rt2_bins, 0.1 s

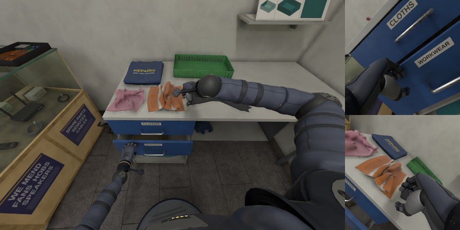R 549 -199 516, 18 0 -98, 98 0 18, 31, tips 15 24 124, 21 70 125, 4 70 125, -12 70 121, -28 73 109. L 542 129 155, 56 -15 -82, -79 21 -58, 31, tips 15 -23 124, 21 -70 125, 4 -69 125, -12 -70 121, -28 -73 109. Base. Head -14 49. Camera 125 -19 923, 64 -16 -75, -25 -97 0

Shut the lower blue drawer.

0 128 128 128 128 128 128 173 128 128 128 128 128 128 128 128 128 128 128 128 128 128 128 134 126 128 128 128 128 158 128 128 128 128 128 128 128 128 128 128 128 128 128 128 128 128 128 128 128 128
